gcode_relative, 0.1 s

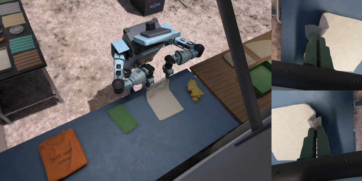R 342 -124 965, 15 -1 -99, -99 4 -15, 4. L 346 93 966, 16 0 -99, 99 -4 16, 3. Base. Camera 1058 -807 2323, -45 34 -83, 53 85 6

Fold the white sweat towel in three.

T1 G91 G1 X3.0 Y-0.9 Z-10.4 A0.5 B3.3 C-0.4 S0.0
T2 G91 G1 X3.9 Y0.2 Z-9.6 A0.3 B3.1 C-0.6 S5.3
